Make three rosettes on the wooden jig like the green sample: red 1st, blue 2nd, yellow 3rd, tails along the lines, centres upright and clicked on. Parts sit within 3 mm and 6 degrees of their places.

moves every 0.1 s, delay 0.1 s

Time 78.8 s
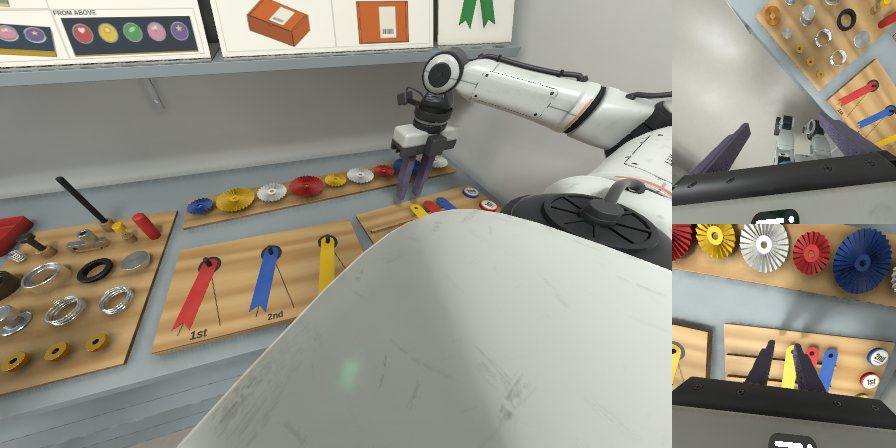C545 R547592363499600500594501534035e605533316 L409545237500600500535500594128e402497165 E448546

R503510502
R500506501501500500500
R500503500
R500502500
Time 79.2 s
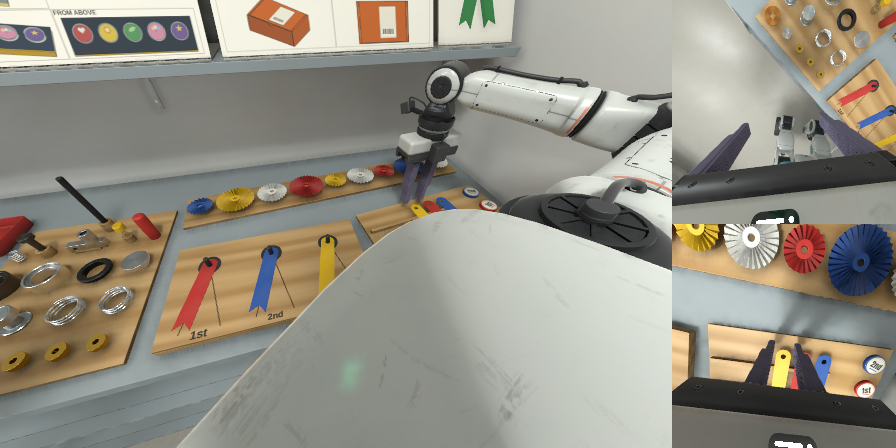C545 R550596365500600500593500536035e606532315 L409545237500600500535500594128e402497165 E448546

hold
hold
hold
R500506499
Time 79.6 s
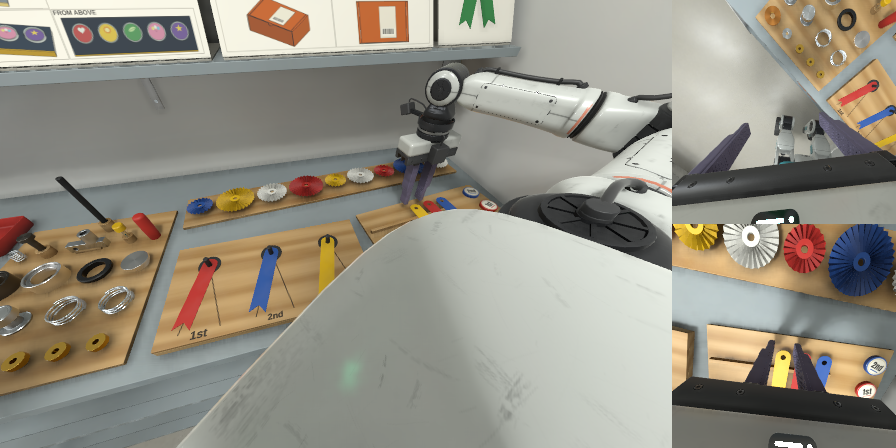C545 R550597365500600500593500536035e606532315 L409545237500600500535500594128e402497165 E448546

R500510498
R501508496
R502504494
R501501495
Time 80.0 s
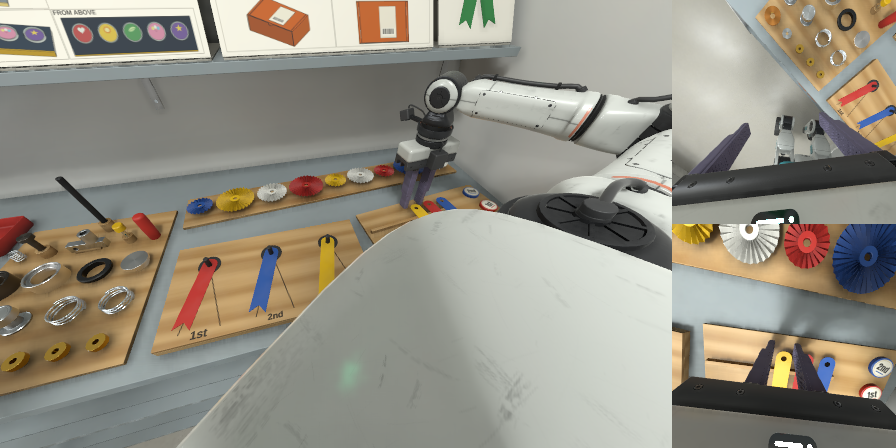C546 R550600364500600500593500536035e607532315 L409545237500600500535500594128e402497165 E448546

R499500498
R499500499
hold
R501500499
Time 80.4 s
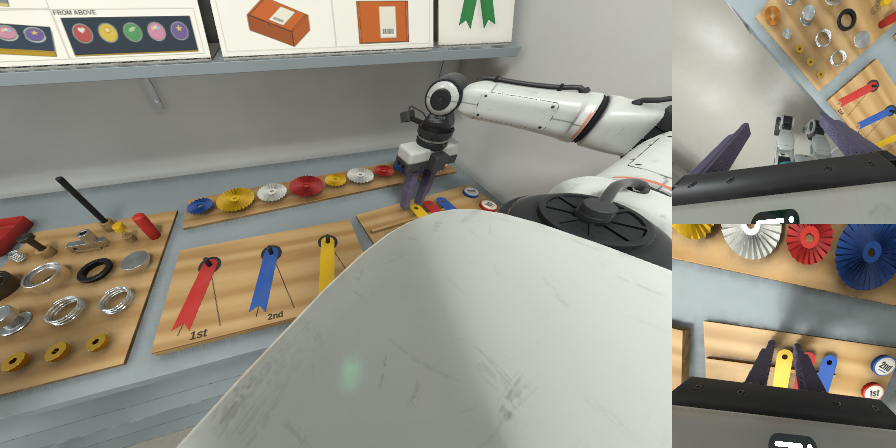C546 R550600363500600500593500536035e607532314 L409545237500600500535500594128e402497165 E448546

R502500499
R503500496
R503500493
R504500491
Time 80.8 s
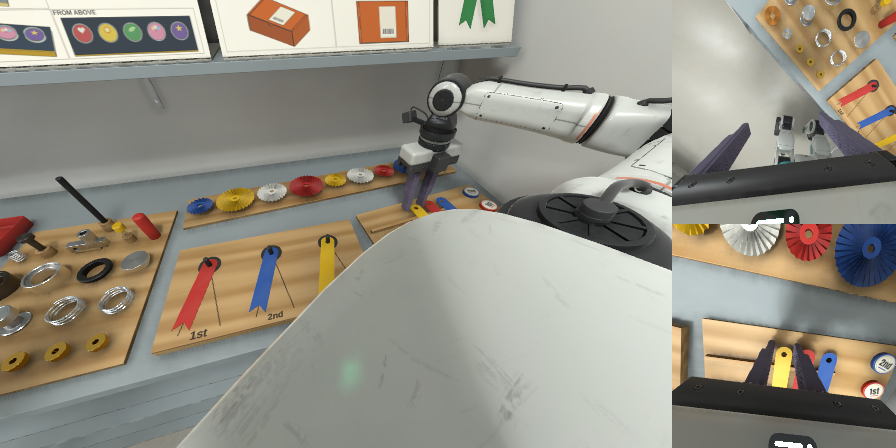C546 R551600361500600500593500536035e608532313 L409545237500600500535500594128e402497165 E448546

R504500490
R503500492
R502500495
hold
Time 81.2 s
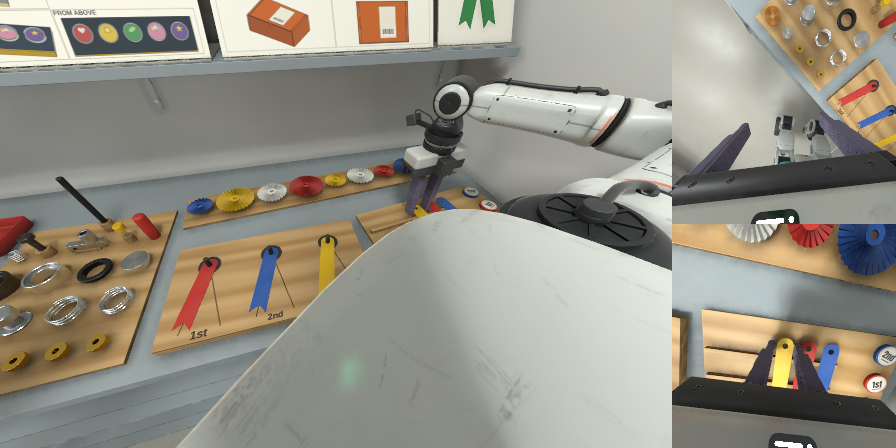C545 R552600358500600500593500536035e610531309 L409545237500600500535500594128e402497165 E448546

hold
R499500500500501500490
hold
hold
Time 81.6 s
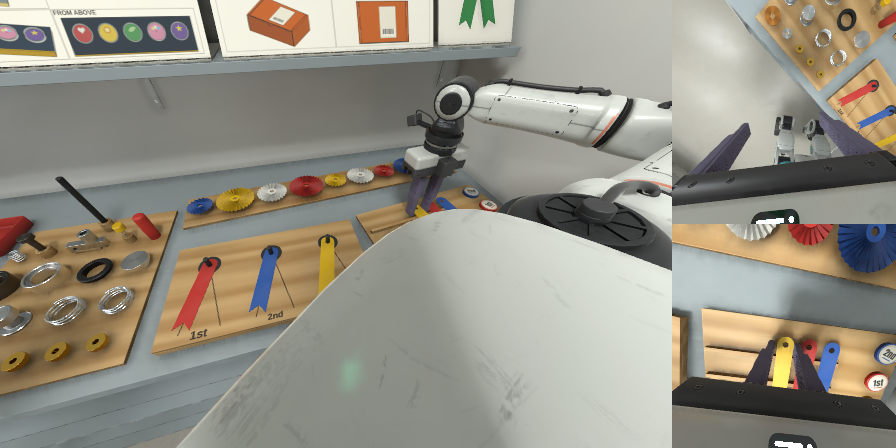C545 R552600357500600500594500535035e610531309 L409545237500600500535500594128e402497165 E448546

hold
hold
hold
R500498500
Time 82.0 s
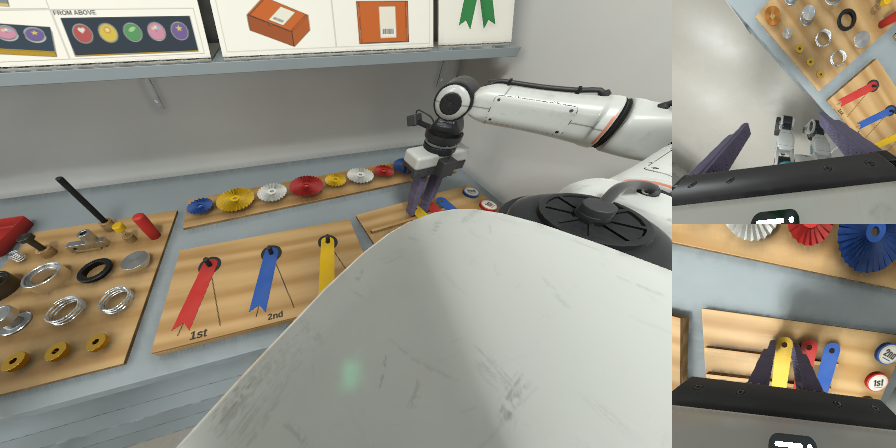C545 R552600357500600500594500535030e610531309 L409545237500600500535500594128e402497165 E448546

R500490500
R498481499500499500500
R490476495
R480477489500498500500e492504513
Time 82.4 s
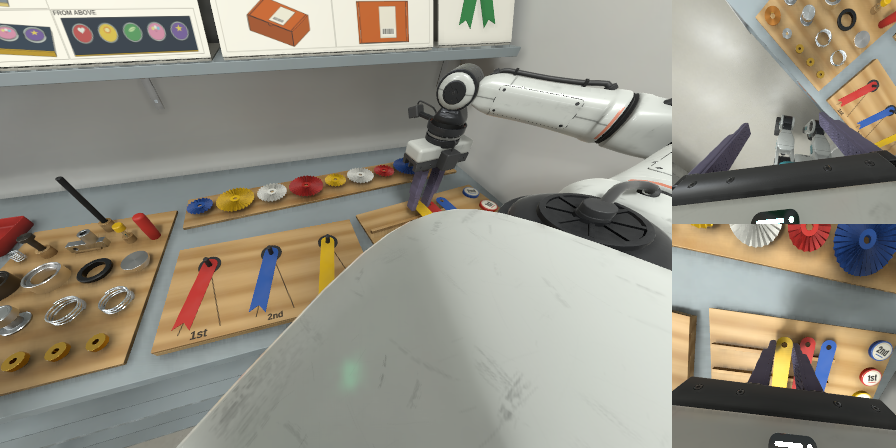C545 R552594357500600500593500536030e610531309 L409545237500600500535500594128e402497165 E448546

R468484484500497500500e488505520
R458492479499497500500e483504527
R454497477499497500500e479504531
R452500475499497500500
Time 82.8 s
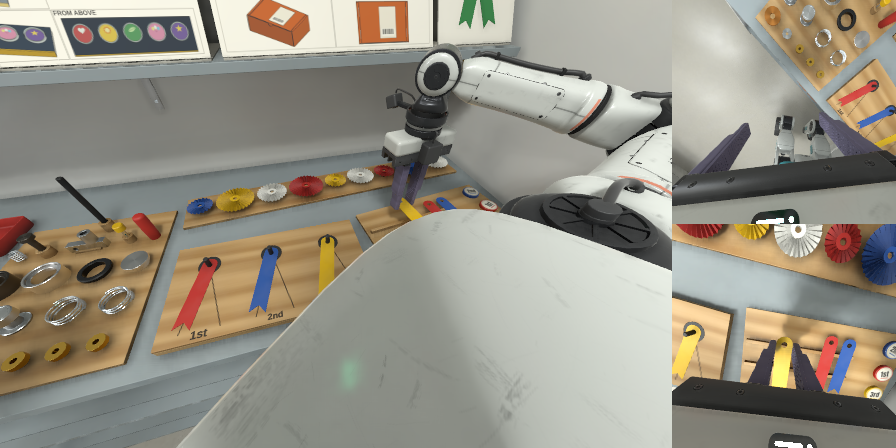C545 R536588349500600500592500540030e605532317 L409545237500600500535500594128e402497165 E448546

R451500475500497501500
R451500475500496501500
R452500476499496501500
R453501476499497501500
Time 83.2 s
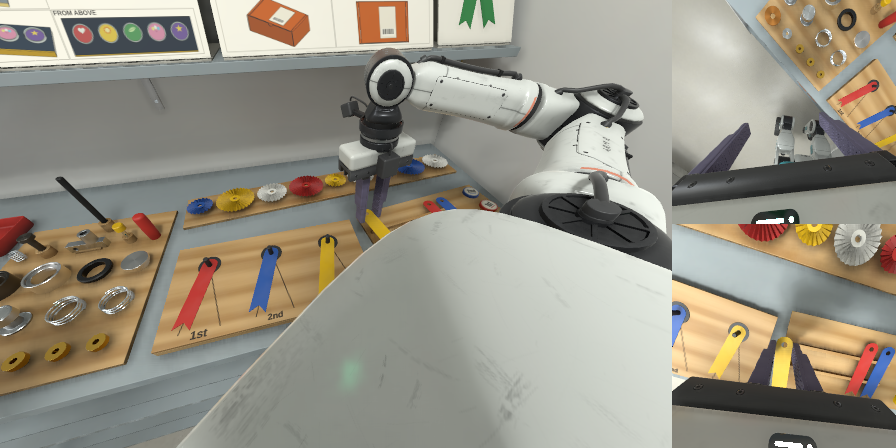C545 R515588338500600501590499545030e591535332 L409545237500600500535500594128e402497165 E448546

R457503478500498500500
R463505482500498500500
R476507488499498501500
R487508493
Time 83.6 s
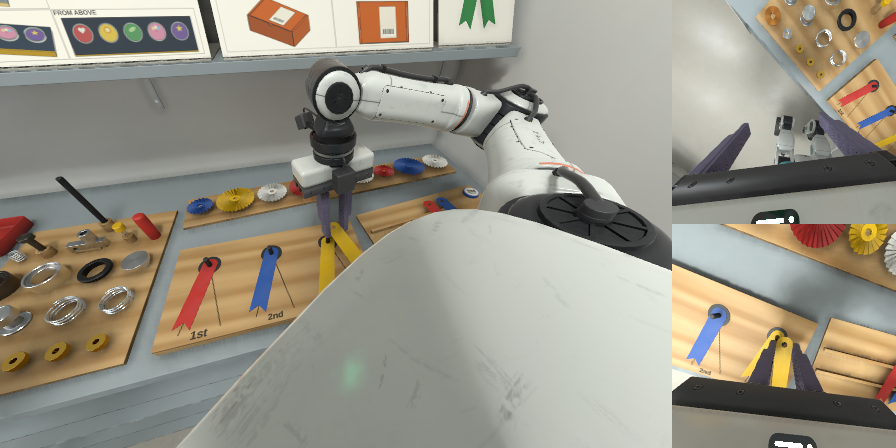C545 R498590329501600500588499548030e570538345 L409545237500600500535500594128e402497165 E448546

R495507497
R499505500
hold
R500501500
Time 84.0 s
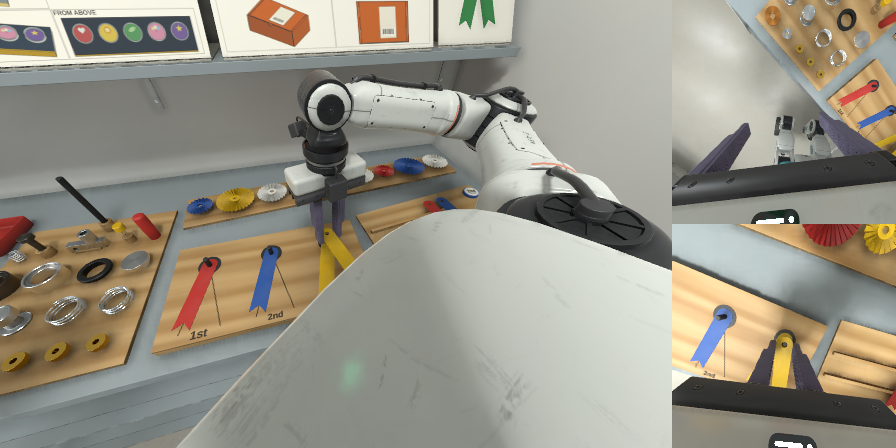C545 R496593328500600499588500548030e567539346 L409545237500600500535500594128e402497165 E448546

hold
hold
hold
R500501500
R500502500501502500500
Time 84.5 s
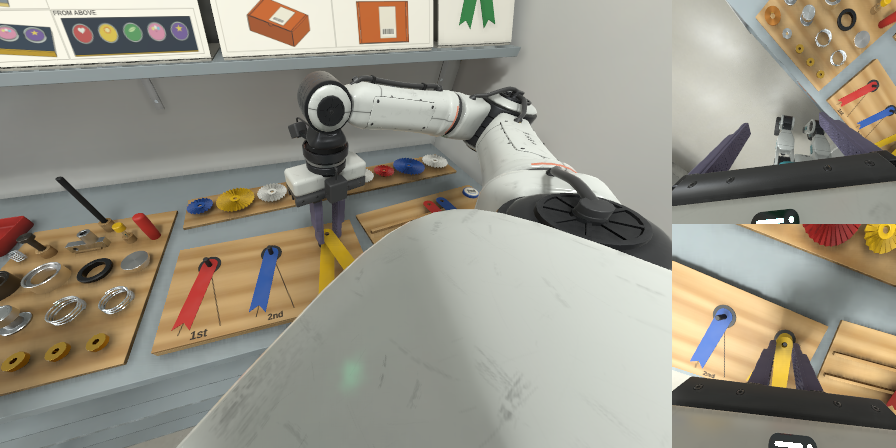C545 R496593328500600500588500548030e567539346 L409545237500600500535500594128e402497165 E448546

R501503500501503500500
R501504499
R500505500
R500506500
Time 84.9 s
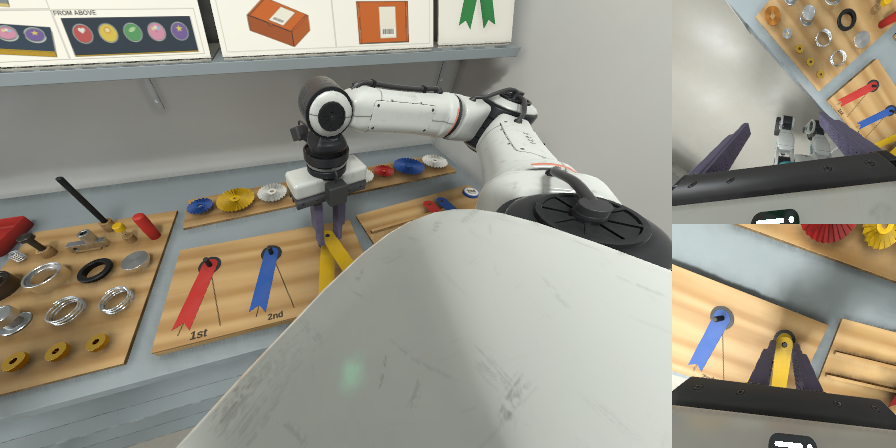C545 R496594328500600500589500546030e568539346 L409545237500600500535500594128e402497165 E448546

R500506500
R500506500
R500506500
R500505500
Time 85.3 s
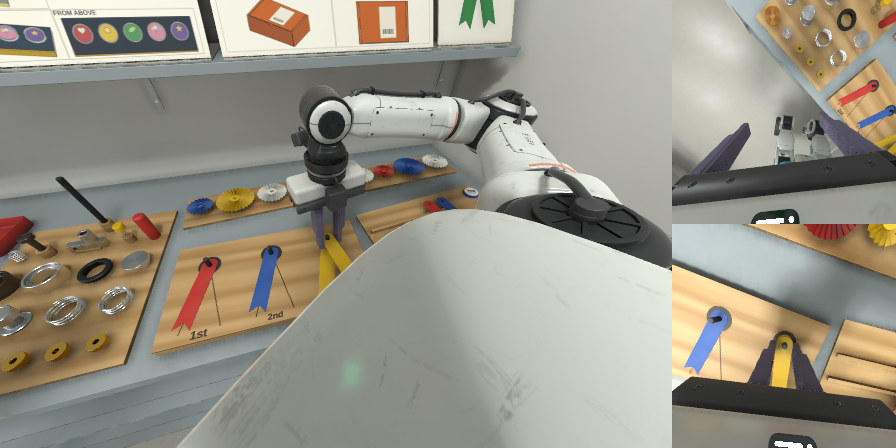C545 R496597328500600500589500546030e568540346 L409545237500600500535500594128e402497165 E448546

R500504500
R500503500
hold
hold
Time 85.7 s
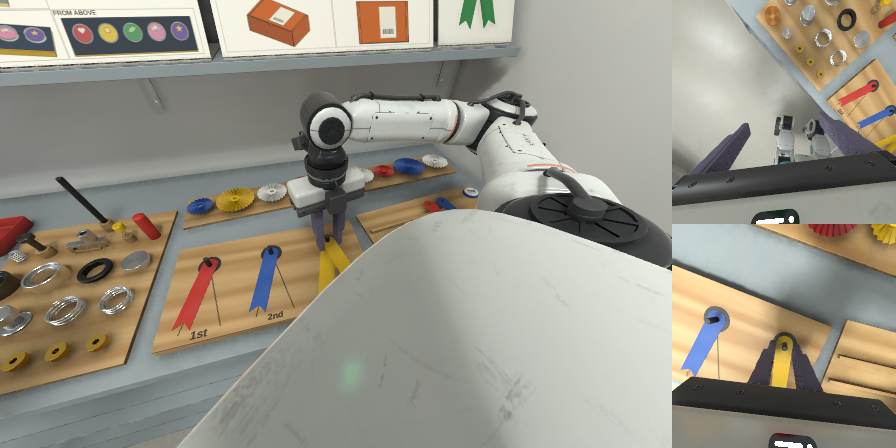C545 R496599328500600500589500546030e568540345 L409545237500600500535500594128e402497165 E448546

hold
R500500500500500500510
R500500500500500500509
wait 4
R500498500
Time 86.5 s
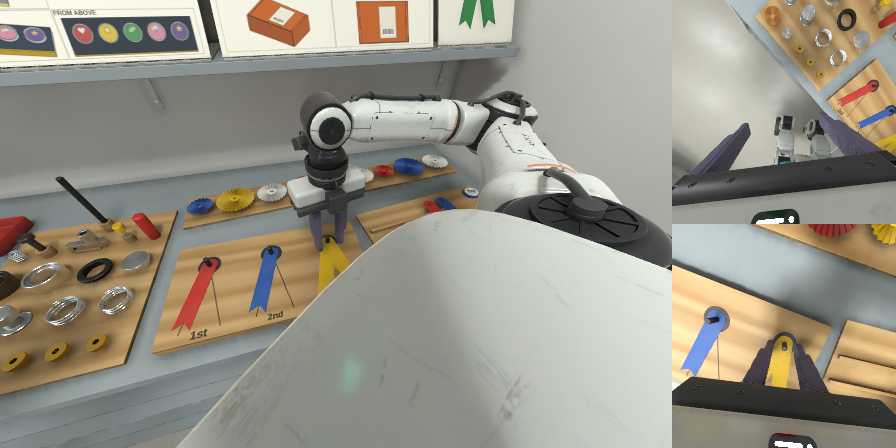C545 R496599328500600500589500546039e568540345 L409545237500600500535500594128e402497165 E448546

R501490500
R503481502500500500496
R512478508
R522480515500501500500
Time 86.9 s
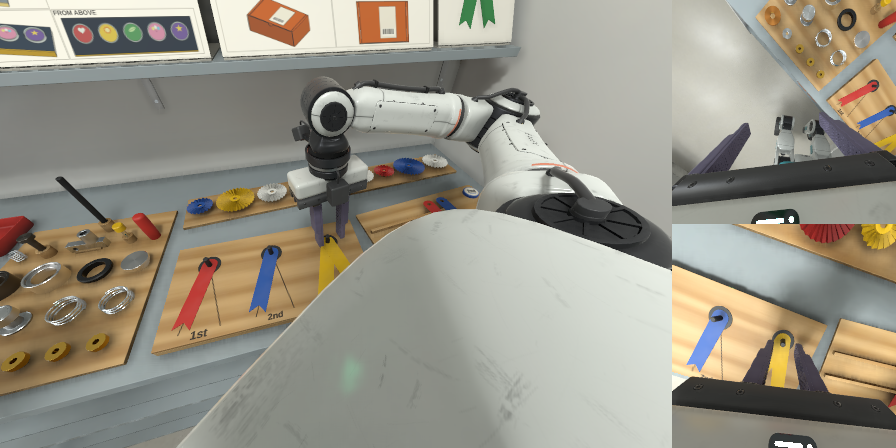C545 R497593329500600501589500546039e569539345 L409545237500600500535500594128e402497165 E448546

R534488521499502500500
R542495526499502499500
R546499529500502499500
R546500529501502500500e540494469
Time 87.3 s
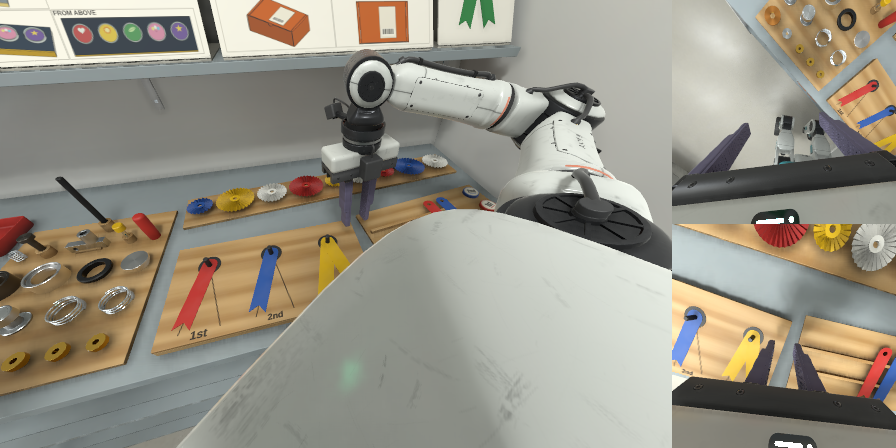C545 R512588339500600499590501544035e584536338 L409545237500600500535500594128e402497165 E448546

R546500529501502500500
R546500529500502499500
R547500529500502499500
R546500529500502499500
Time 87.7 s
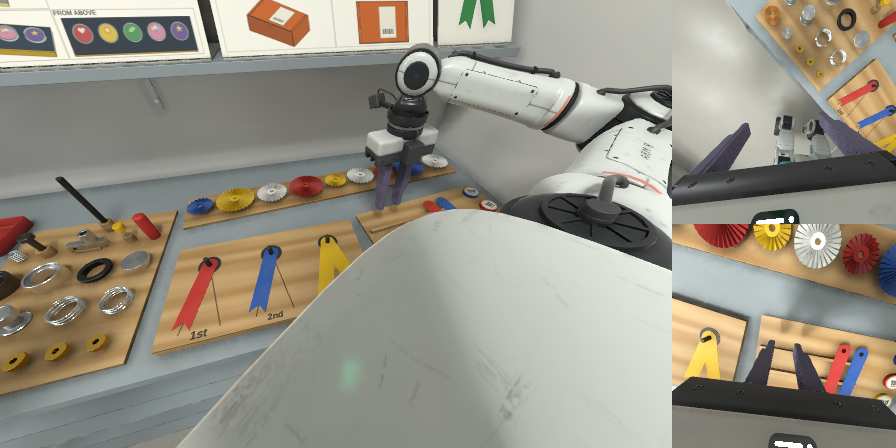C545 R533588352499600499591501541035e600533324 L409545237500600500535500594128e402497165 E448546

R546501529501502499500
R545504529501502499500e511501484
R539509525501502499500e508501488 Le499502501
R530514519501502500500
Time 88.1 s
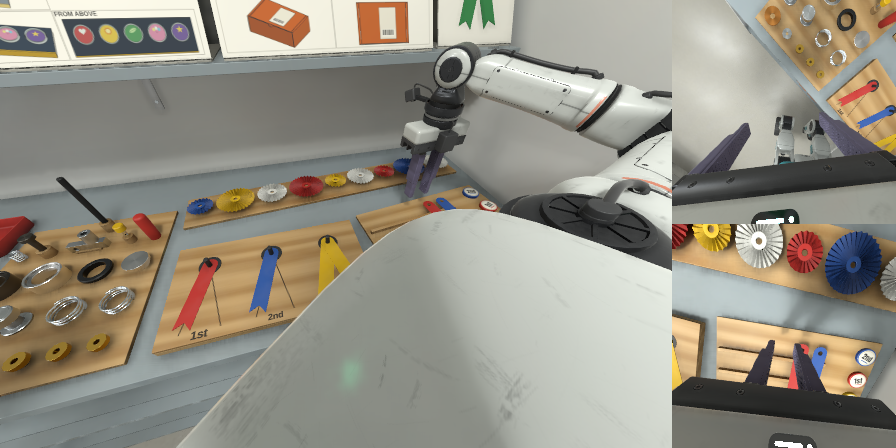C545 R553590364499600499593501538035e607532314 L409545237500600500535500594128e402497165 E448546

R518515511
R508513506
R502509502500500499500
R500506500
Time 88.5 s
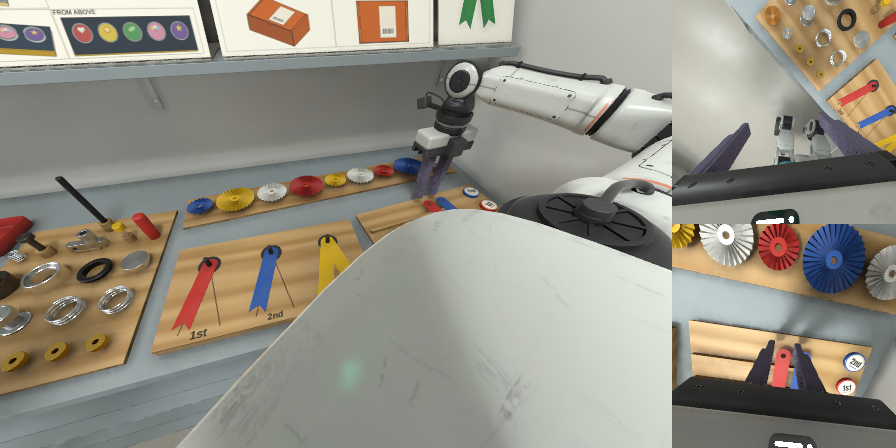C545 R560596369499600500593501537035e608531312 L409545237500600500535500594128e401498165 E448546

hold
R500501500
hold
R500501500
hold
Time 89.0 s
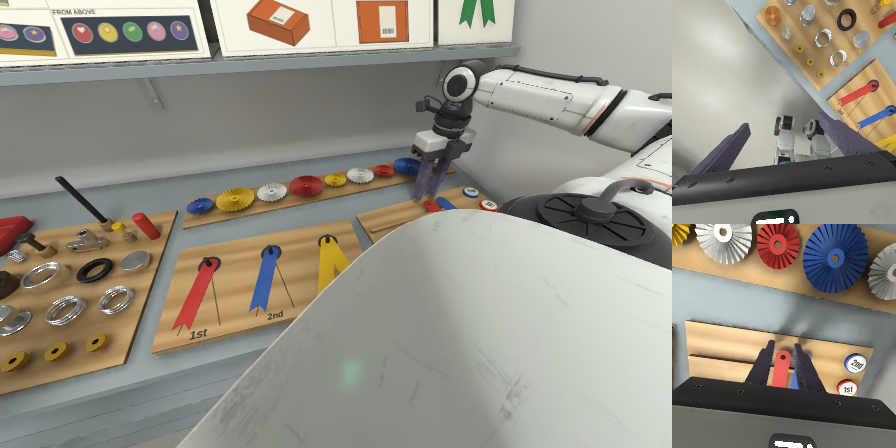C545 R559597369500600500593500537035e608531312 L409545237500600500535500594128e401497165 E448546

hold
hold
R500505500
R501510500
R501508499
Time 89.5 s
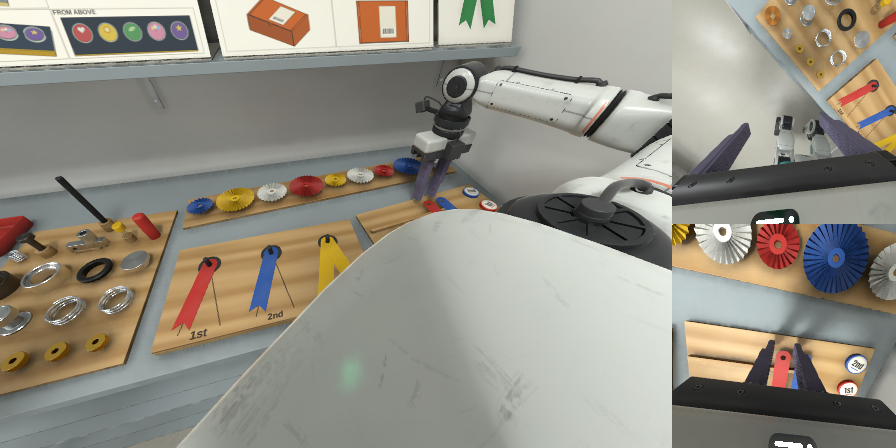C545 R559598369500600500593500537035e608531312 L409545237500600500535500594128e401497165 E448546

R501503496
R503501491
R505501488
R505500488
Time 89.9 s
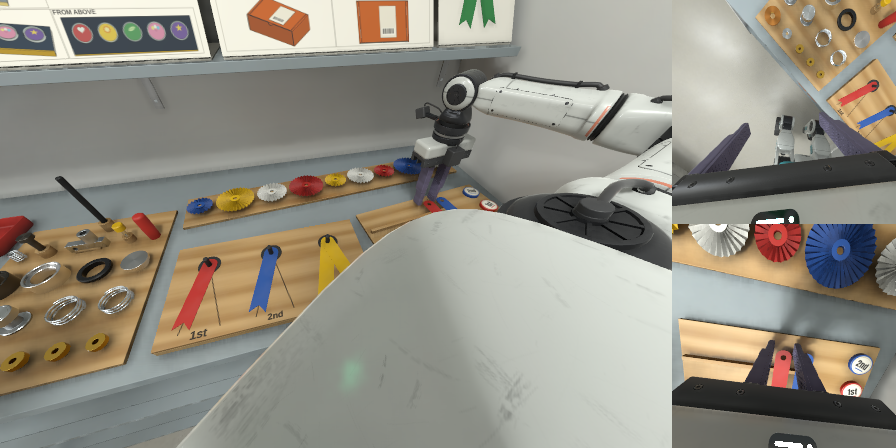C545 R560600367500600500593500537035e609531310 L409545237500600500535500594128e402497165 E448546

R504500489
R503500492
R502500495
hold
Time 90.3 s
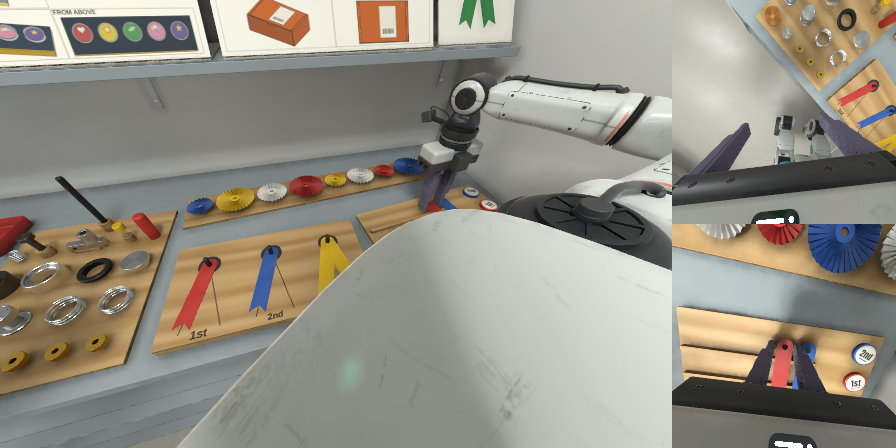C545 R562600362500600500593500537035e611530306 L409545237500600500535500594128e401498165 E448546

hold
R500500500500500500490
hold
hold
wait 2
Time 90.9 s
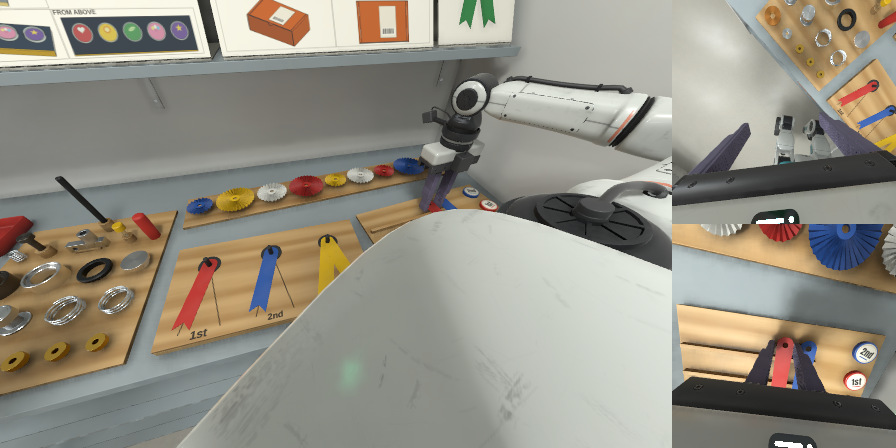C545 R562600362500600500593500537030e612530305 L409545237500600500535500594128e401497165 E448546

hold
R500498500
R499490500e500504501
R497481499
R489476495
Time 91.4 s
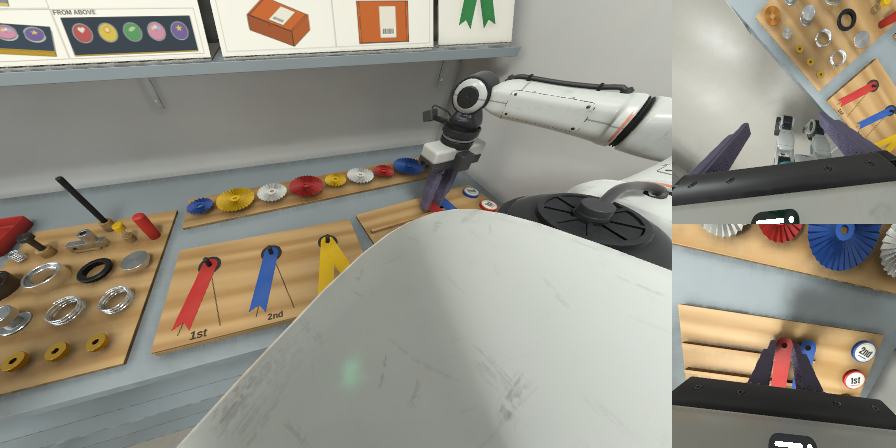C546 R562598362500600500593500537030e612531305 L409545237500600500535500594128e401498165 E448546

R479477491
R466484487500499500500
R456492484
R451498481499498500500
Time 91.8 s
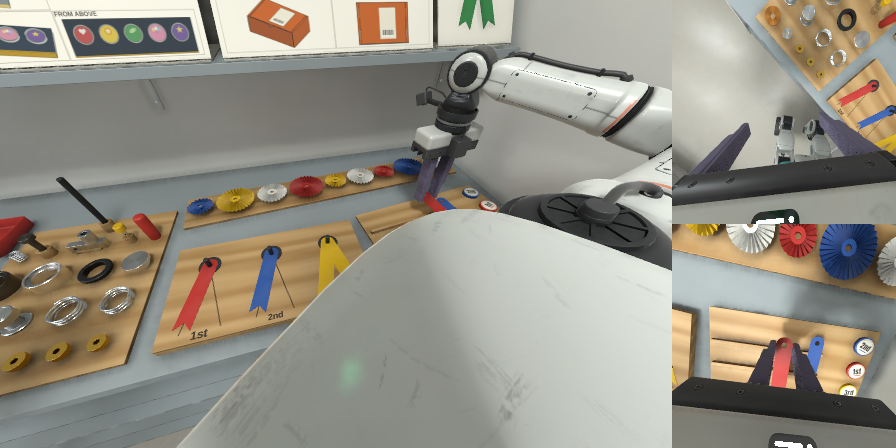C545 R553589358500600501593500537030e610531309 L409545237500600500535500594128e401498165 E448546

R449500480
R448500481e473508536
R449500481500498501500
R449500481
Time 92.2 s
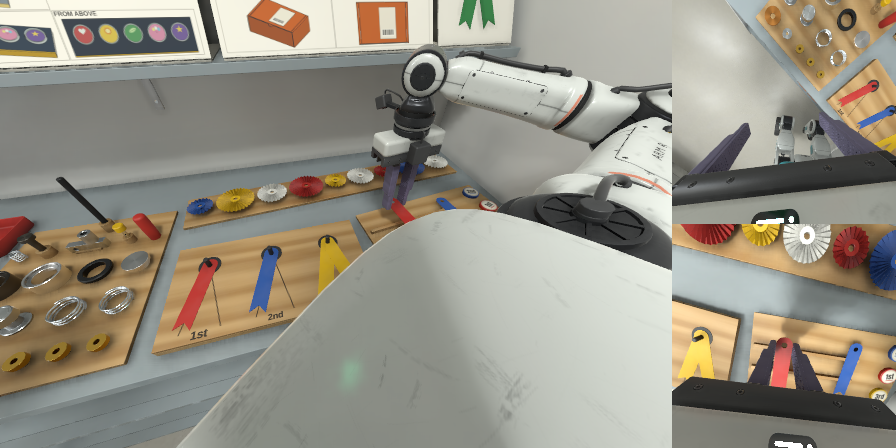C545 R531589350501600500592499539030e600532323 L409545237500600500535500594128e401498165 E448546

R449500480499498501500
R449500481
R449500481500499501500
R449500481500498501500
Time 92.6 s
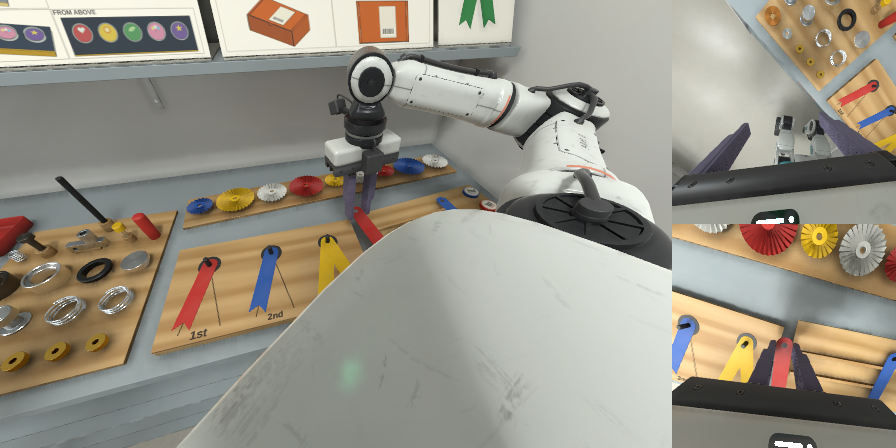C545 R509588341500600500591500541030e582536339 L409545237500600500535500594128e401497165 E448546

R449500480e444506522
R449500481500499500500e441503517
R449500481500498500500e442503512
R449501480500498501500
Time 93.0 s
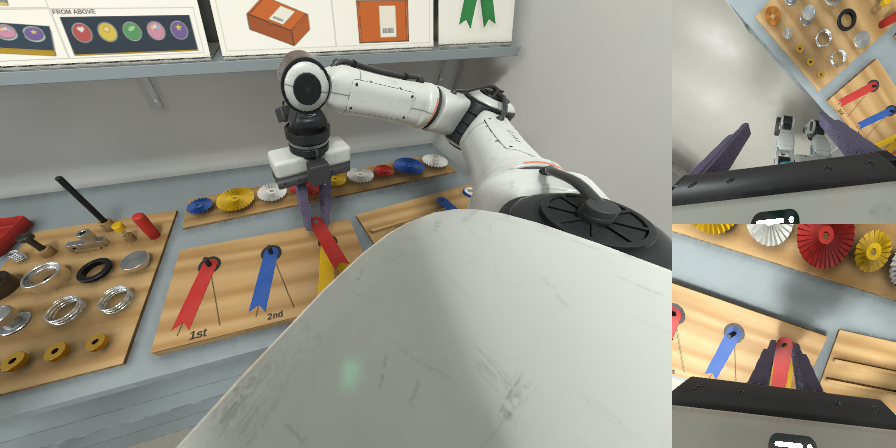C546 R486588332501600500590499543030e557539349 L409545237500600500535500594128e402497165 E448546

R448500480
R448499481500499501500e447491498
R449500481500498501500e450487494
R449500481
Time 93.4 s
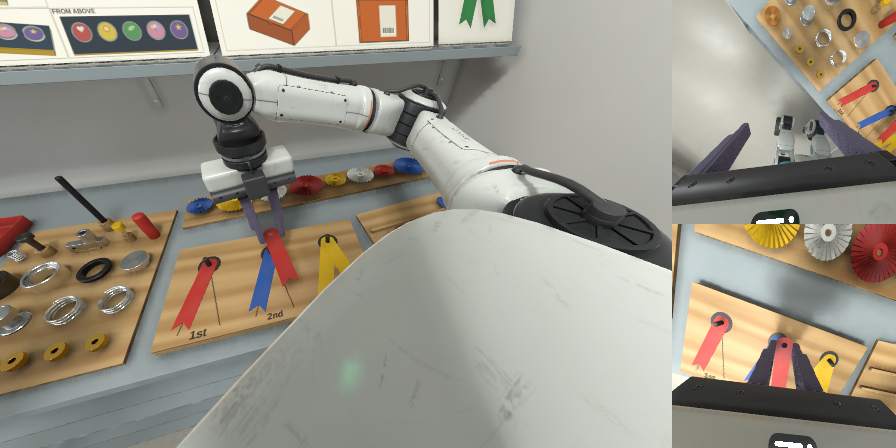C546 R464588323501600500589499545030e531538350 L409545237500600500535500594128e402497165 E448546

R450501481500498501500
R454503483
R461505486500499502500
R474507491500499502500
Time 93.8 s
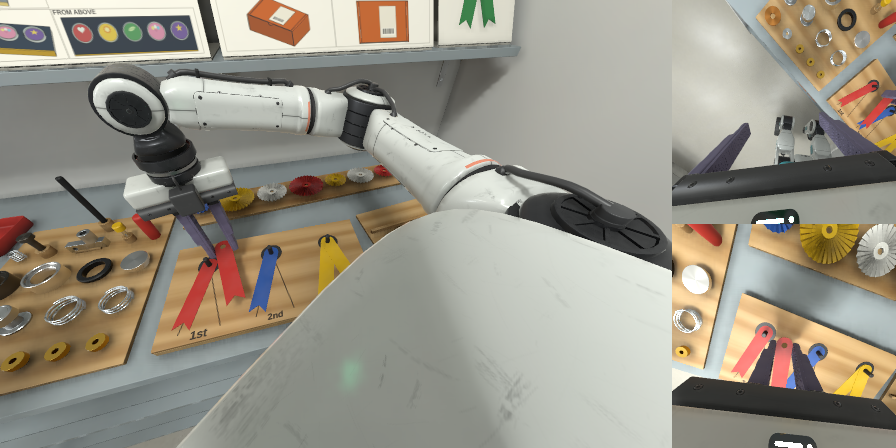C545 R442589315502600500588499547030e509537343 L409545237500600500535500594128e402497165 E448546

R487508496
R495507499
R498505500
hold
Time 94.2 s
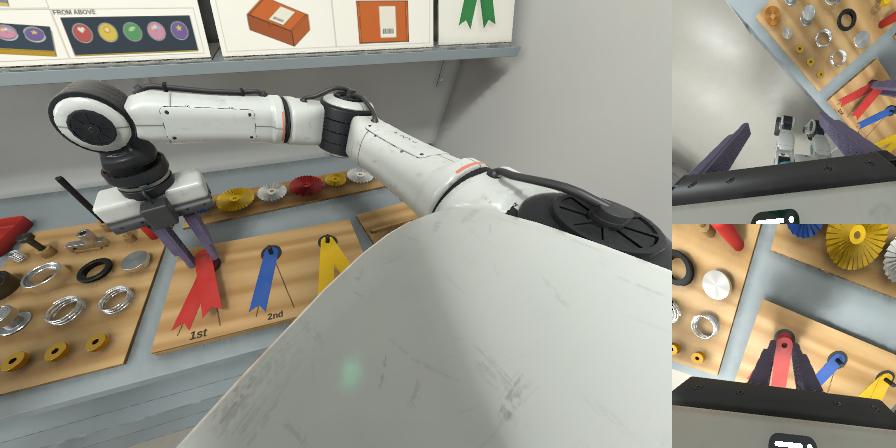C545 R435592312500600500588500548030e503538340 L409545237500600500535500594128e401497165 E448546

R500501500
hold
R501501500
hold
hold
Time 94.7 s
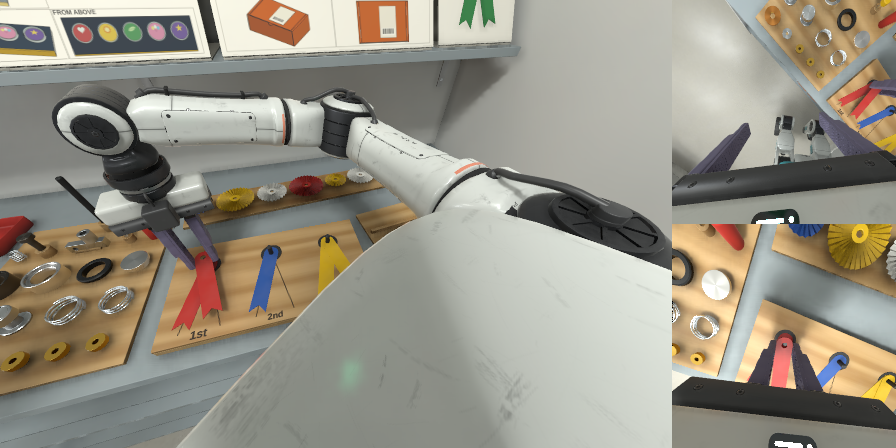C545 R435593312500600500588500548030e503538340 L409545237500600500535500594128e401497165 E448546

hold
R500500501
R501501501500501500500
R501503501
R500505500
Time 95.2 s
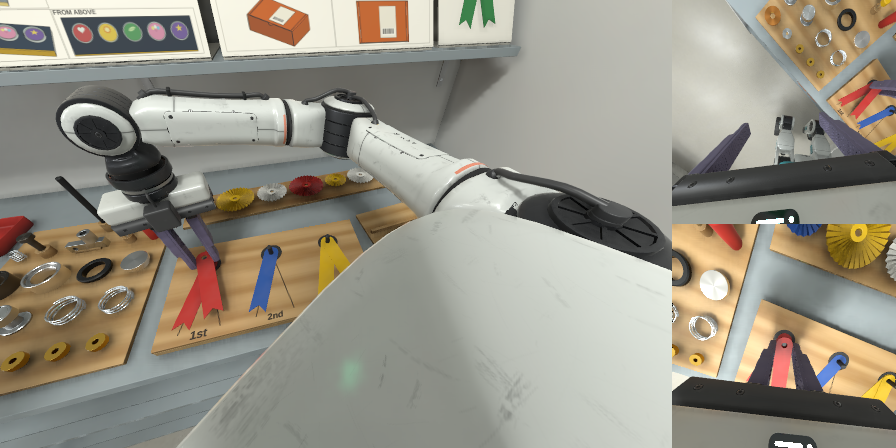C545 R435593312500600500588500547030e503538341 L409545237500600500535500594128e401498165 E448546

R500505500
R500505500
R500506500
R500506500
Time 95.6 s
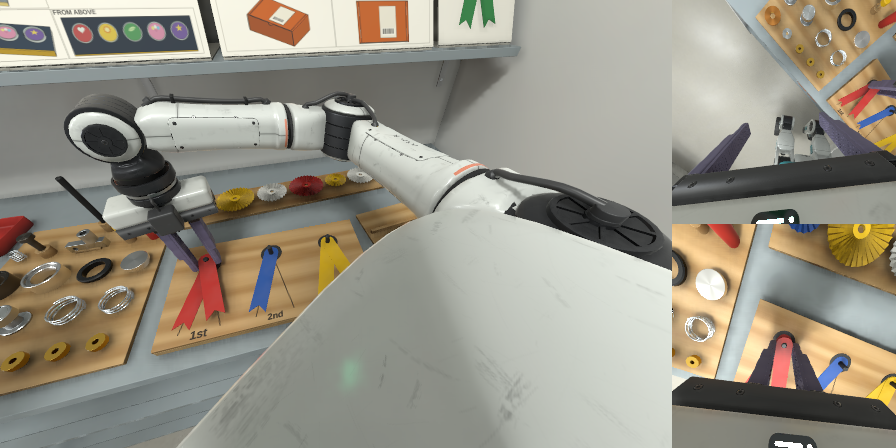C545 R435595312500600500588500547030e504540341 L409545237500600500535500594128e401497165 E448546

R500506500
R500506500
R500505500
hold
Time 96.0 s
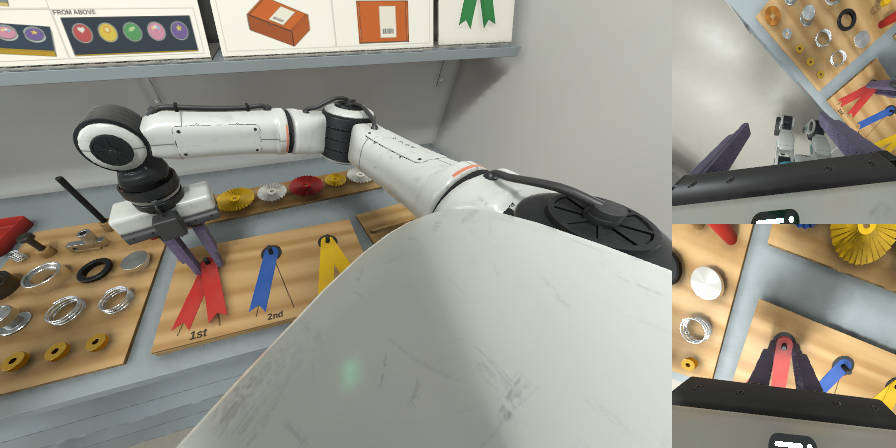C545 R435598312500600500588500547030e504541341 L409545237500600500535500594128e401497165 E448546

hold
hold
R500500500500500500510
R500500500500500500509
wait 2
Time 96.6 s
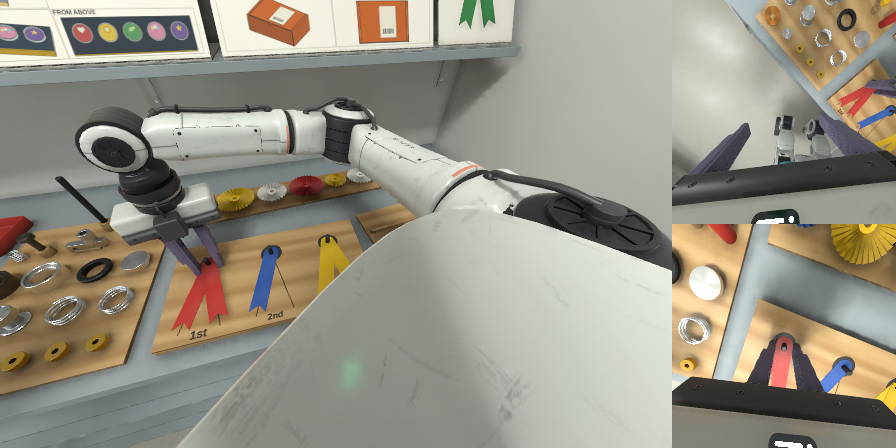C545 R435598312500600500588500547040e504541341 L409545237500600500535500594128e401497165 E448546

R500496500
R501487500
R506480502
R517479507500501500500
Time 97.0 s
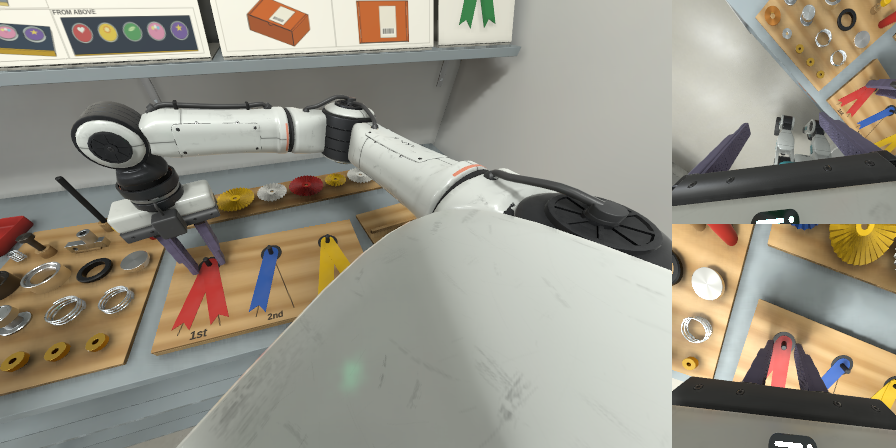C546 R435596312500600500588500547039e504540341 L409545237500600500535500594128e401497165 E448546

R530482512e527490514
R541489516500501500500
R549496518
R551500519500501499500
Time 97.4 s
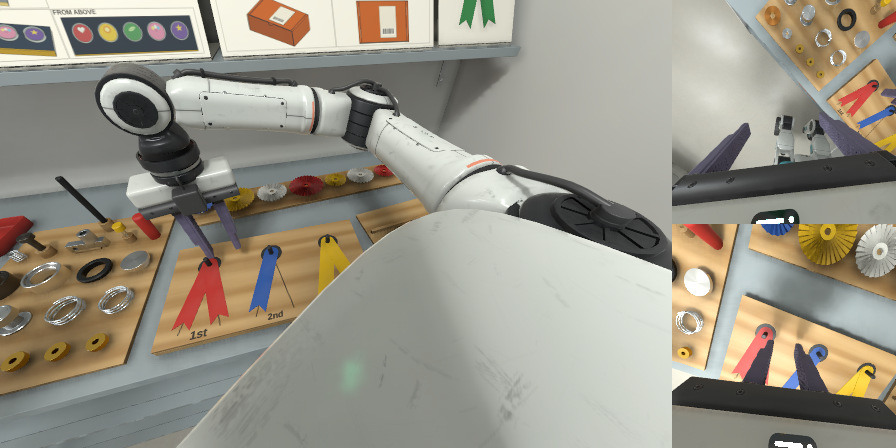C545 R447588317499600500589501546039e515537346 L409545237500600500535500594128e401498165 E448546

R551501519
R551501519499502499500
R551500520
R552500519500501499500
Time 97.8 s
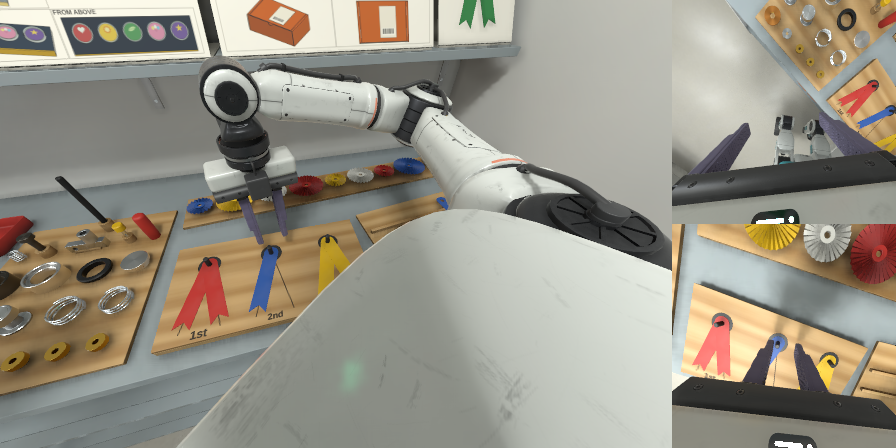C545 R469588326499600500590501544039e539538350 L409545237500600500535500594128e402498165 E448546

R552500519500501499500
R551500519
R551500519500501499500
R551501520500502499500
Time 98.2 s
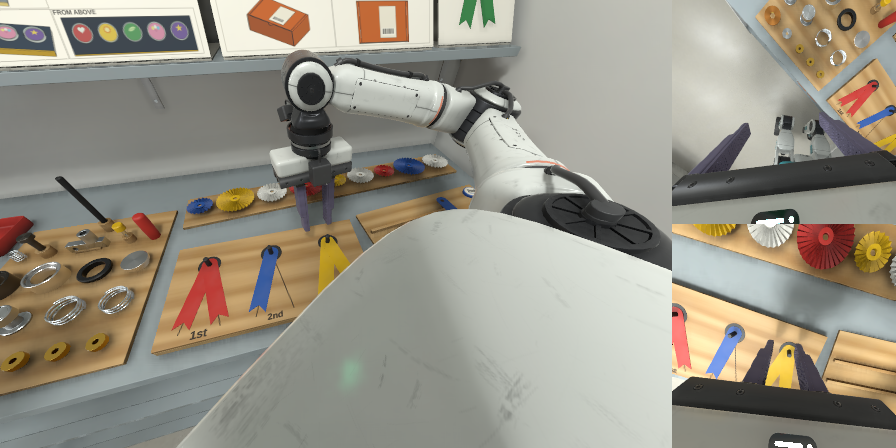C545 R492588334499600500590501543039e565538347 L409545237500600500535500594128e401498165 E448546

R551500520
R551500519500501499500
R551500519
R550500519500502499500e537497467
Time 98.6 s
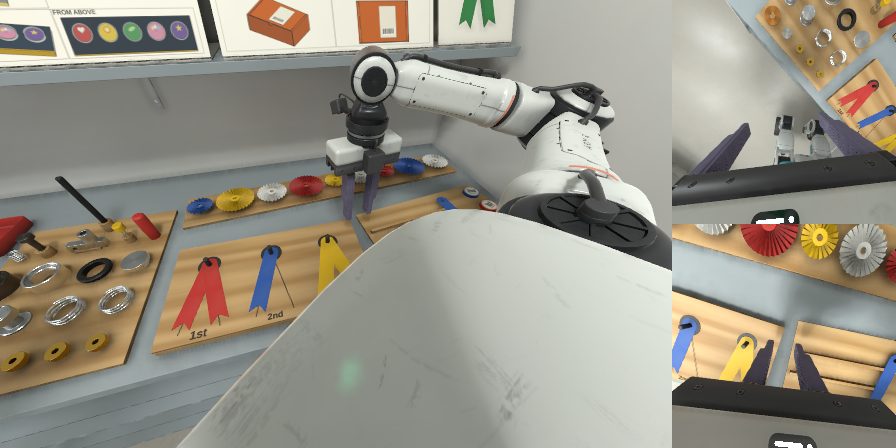C545 R514588343499600500591501541039e588535335 L409545237500600500535500594128e401498165 E448546

R550500519e531499467
R551500519500501499500e527498467
R551500519500501499500e524499468
R551500520501502499500
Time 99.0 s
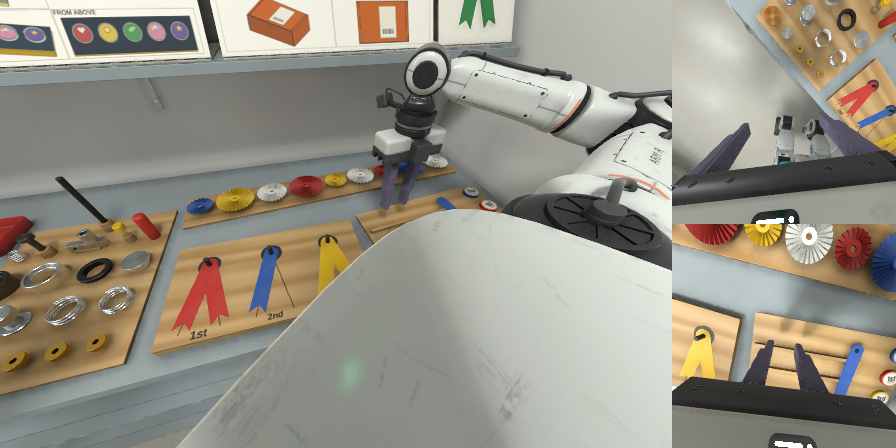C545 R537588352499600499592501540039e604534319 L409545237500600500535500594128e401498165 E448546

R551501520
R550502519500501499500
R547505518500501499500
R540511515
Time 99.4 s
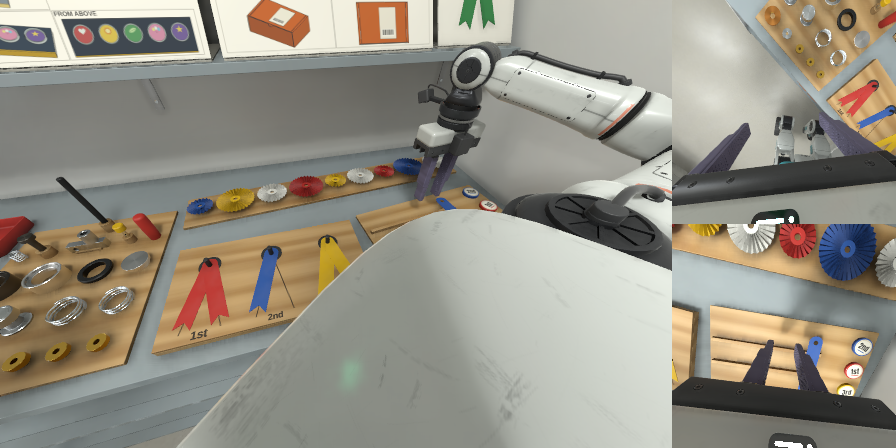C545 R559589360499600500593501538039e611533307 L409545237500600500535500594128e401498165 E448546

R529514511501501499500e504504491
R516514506e502503495
R507512503e502501496
R502508501
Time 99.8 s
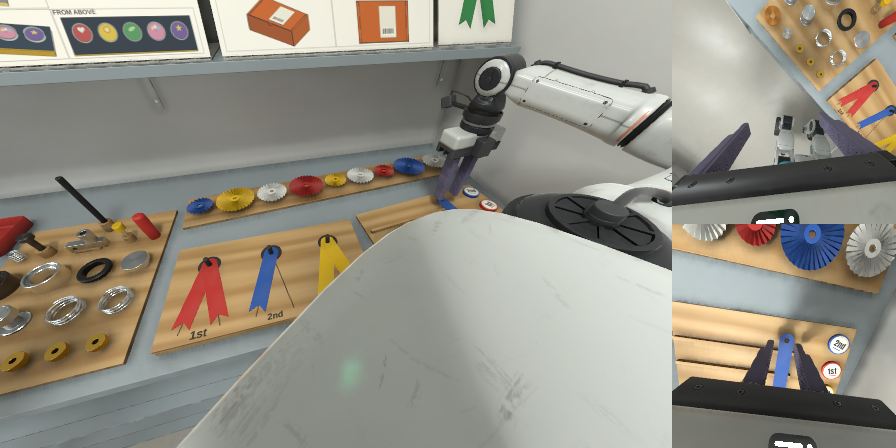C545 R572594365500600500593500537039e613533303 L409545237500600500535500594128e401497165 E448546

R500504500
R500502500
R500501500
hold
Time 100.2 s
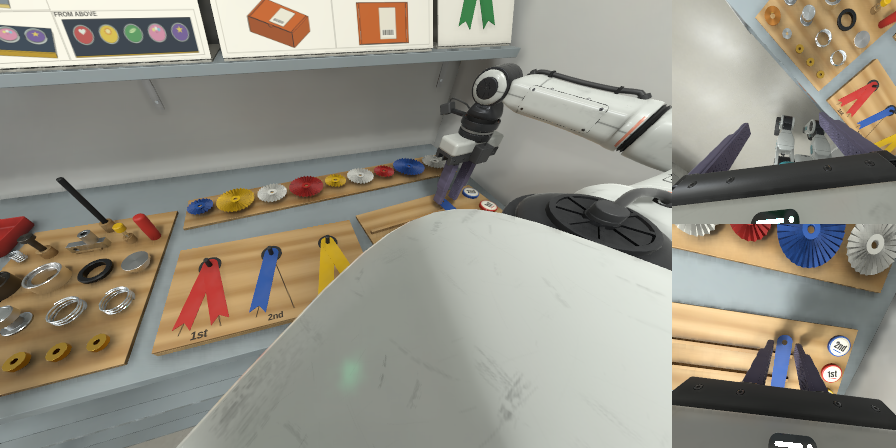C545 R573597366500600500593500537039e613534302 L409545237500600500535500594128e401498165 E448546

hold
hold
R500505500
R500509500
R500508500500501500500
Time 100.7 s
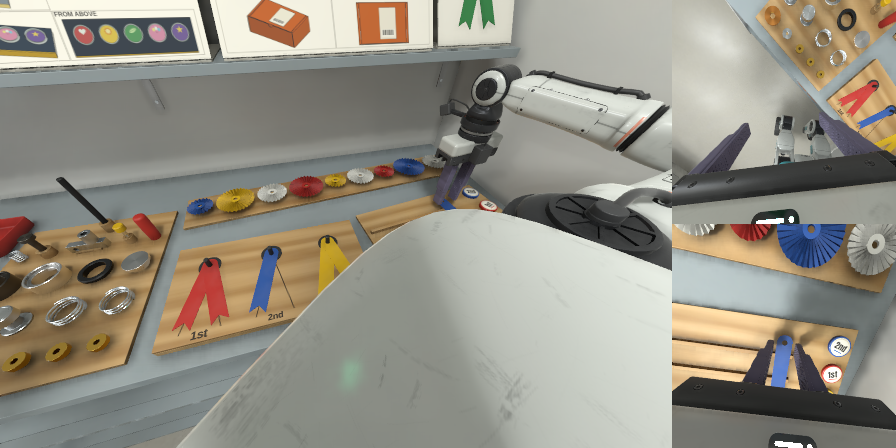C545 R573598366500600500593500536039e613534302 L409545237500600500535500594128e401498165 E448546

R500505500
R500503500
hold
hold
